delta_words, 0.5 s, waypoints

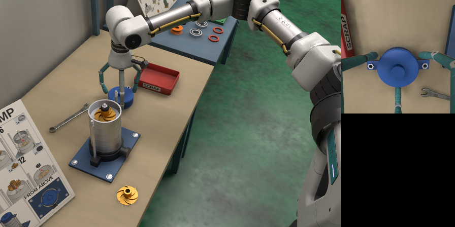R -85 765 816, 0 100 0, -77 0 -63, 102, tips 0 -57 199, 50 29 199, -49 29 199. Base. Camera 1573, 9 71 70, 99 -12 0

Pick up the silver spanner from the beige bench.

R left 6 up 51 near 4 cw 6 close 1t500503500i498499500m502499500 B500500500
